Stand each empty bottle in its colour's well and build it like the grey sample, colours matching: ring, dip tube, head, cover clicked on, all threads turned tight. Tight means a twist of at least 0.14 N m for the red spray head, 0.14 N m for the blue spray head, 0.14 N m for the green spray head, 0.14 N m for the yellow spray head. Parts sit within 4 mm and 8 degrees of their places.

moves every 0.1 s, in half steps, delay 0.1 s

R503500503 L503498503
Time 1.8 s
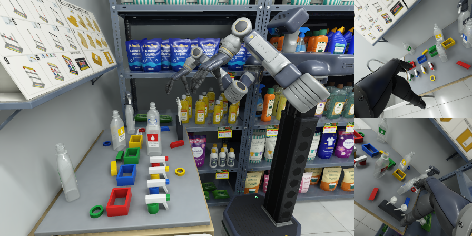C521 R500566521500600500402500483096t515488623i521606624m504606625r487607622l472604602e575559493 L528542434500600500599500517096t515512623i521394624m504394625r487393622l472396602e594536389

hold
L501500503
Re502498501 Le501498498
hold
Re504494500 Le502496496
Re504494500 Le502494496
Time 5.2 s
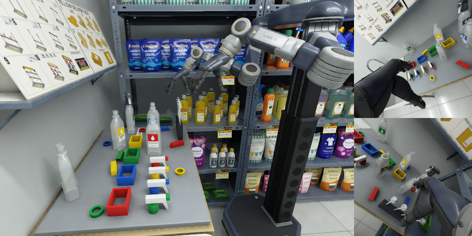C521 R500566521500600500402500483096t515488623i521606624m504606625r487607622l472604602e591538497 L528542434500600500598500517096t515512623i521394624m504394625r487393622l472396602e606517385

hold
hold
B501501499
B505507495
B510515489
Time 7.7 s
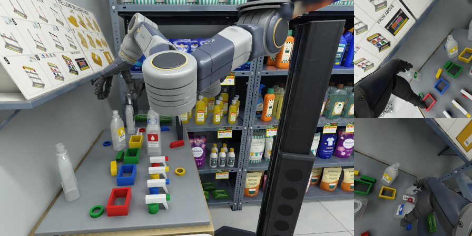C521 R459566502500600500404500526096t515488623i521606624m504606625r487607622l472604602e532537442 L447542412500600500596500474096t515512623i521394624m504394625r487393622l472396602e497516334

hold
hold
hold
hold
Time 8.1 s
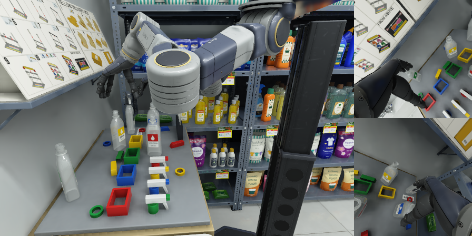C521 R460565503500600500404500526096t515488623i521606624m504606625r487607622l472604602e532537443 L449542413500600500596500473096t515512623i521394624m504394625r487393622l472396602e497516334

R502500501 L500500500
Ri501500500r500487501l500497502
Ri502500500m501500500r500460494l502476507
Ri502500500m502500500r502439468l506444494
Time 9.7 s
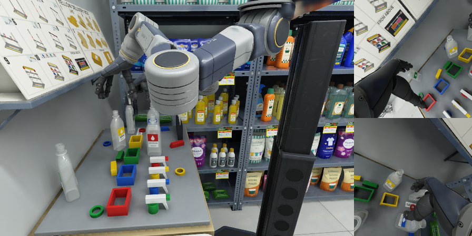C521 R446569496501600500402501521062t515509624i524584626m506586625r490540566l479539559e529535444 L448542412500600500596500474096t515512623i521394624m504394625r487393622l472396602e497516334

R410502461499492502500t500505500i500499500m500498500r500500499e458460528
R416504468501492503500t500502500i500496500m500495500e458464536
R427508477501492503500
R445514485i500499500m500499500
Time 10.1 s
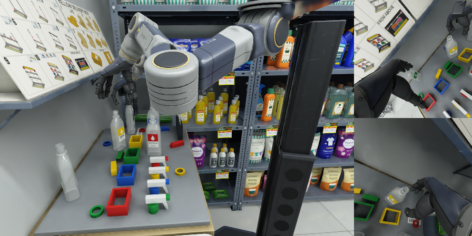C521 R426571487501600500401501514049t515515624i524579626m506580625r490540566l479539559e520528450 L448542412500600500596500474096t515512623i521394624m504394625r487393622l472396602e497516334

R465518491499498502500t500507499i500498499m500498499r500500499
R484514497t499500500i500499500m500499500r500500501
Rt500503500i500496500m500497500r500500499
Rt500498500i500500501m500500501r500500501
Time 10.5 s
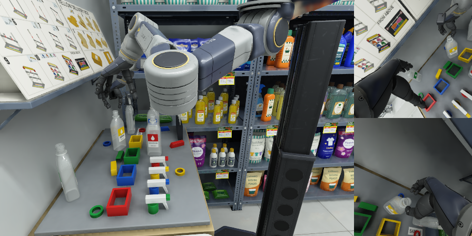C521 R416574484501600500401501512041t515519624i524576625m506576625r490540566l479539559e516525457 L448542412500600500596500474096t515512623i521394624m504394625r487393622l472396602e497516334

R504498500i500501500
Rt500501500i500497500m500498500
R506514502500502500500t500504500i500493499m500494499
R507534505500506500500
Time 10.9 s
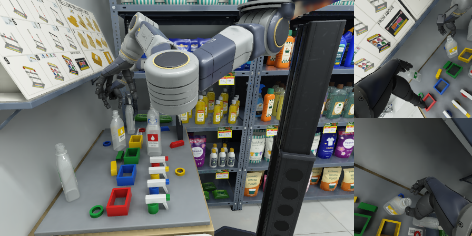C521 R416574484500600500401500512042t515518624i524575626m506575626r490540566l479539559e516525457 L448542412500600500596500474096t515512623i521394624m504394625r487393622l472396602e497516334

R507540505t500504500i500494500m500495500
R505530504t500504500i500496500m500496500
R506520502i500496500m500496500
R504510502t500504500i500495500m500495500
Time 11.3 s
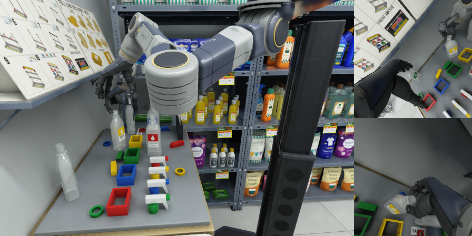C521 R417582485500600500401500514029t515523624i524567625m506569625r490540566l479539559e517528458 L448542412500600500596500474096t515512623i521394624m504394625r487393622l472396602e497516334

Rt500504500m500496500
Rt500504500i500495500m500496500
Rt500499500i500497500m500495500
Rt500502500i500499500m500499500
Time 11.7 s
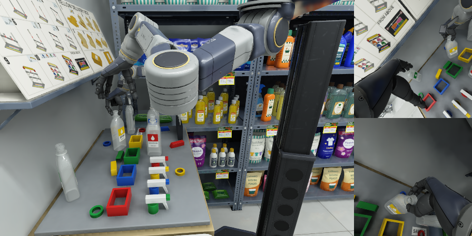C521 R417583485500600500401500514022t515526624i524562626m506564625r490540566l479539559e517528459 L448542412500600500596500474096t515512623i521394624m504394625r487393622l472396602e497516334

Rt500508498i499498499m500499499r500500498l500500499
Rt501513497i499496498m500498498r500500497l500500497
Rt501513497i499495498m500496498r500500497
Ri499493498m500494498r500500497l501500497
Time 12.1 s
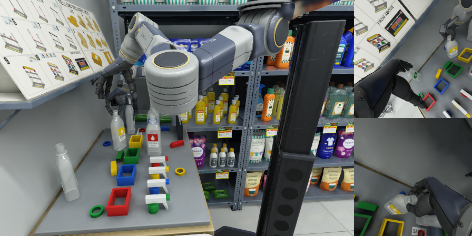C521 R417583485500600500401500514020t515528624i524562625m506563625r490540565l479539558e517528459 L448542412500600500596500474096t515512623i521394624m504394625r487393622l472396602e497516334

R506498502r500500497
R507496503r500500497l501501498
R507496503r500500497l500500498
hold
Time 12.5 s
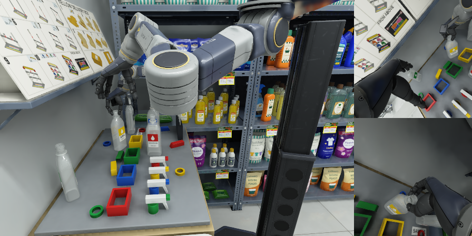C521 R417583485500600500401500514019t515528624i524561625m506563625r490540561l479540555e517529458 L448542412500600500596500474096t515512623i521394624m504394625r487393622l472396602e497516334

Rr500501497l500500498
hold
R504496500
R503482499500498500500r499501499l500501499
R502464496500494500500
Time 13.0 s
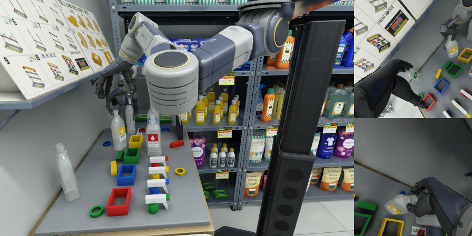C521 R417583485500600500401500514019t515528624i524561625m506563625r490541558l479540552e517529458 L448542412500600500596500474096t515512623i521394624m504394625r487393622l472396602e497516334

R503446488499486502500
R510434482499480502500r500501499l500501499e492472483
R534436486500474500500
R562444498500470500500
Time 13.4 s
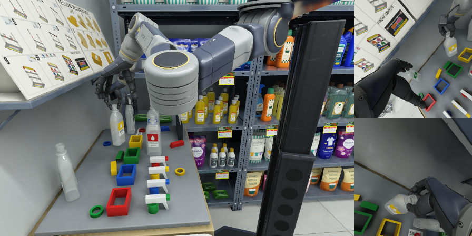C521 R417573483499600500400499505019t515528624i524561625m506563625r490541557l478541551e516525455 L448542412500600500596500474096t515512623i521394624m504394625r487393622l472396602e497516334

R577464518500468500500
R581486535500470500500
R565506546498472499500
R547518547499476497500e494510524
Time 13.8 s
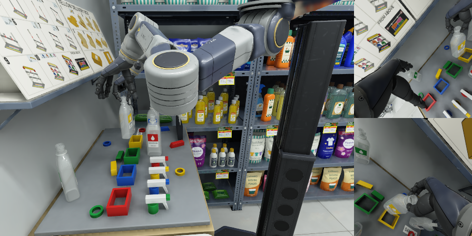C521 R432564485499600500402499482019t515528624i524561625m506563625r490542556l478542551e520527450 L448542412500600500596500474096t515512623i521394624m504394625r487393622l472396602e497516334

R530524541499482497500e492504525
R516522529500488500500
R508514517500494500500
hold
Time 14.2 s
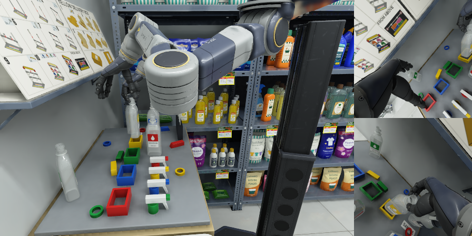C521 R438569493499600500405499468019t515528624i524561625m506563625r490542556l478542551e519529454 L448542412500600500596500474096t515512623i521394624m504394625r487393622l472396602e497516334

hold
hold
R502504501
R500512500
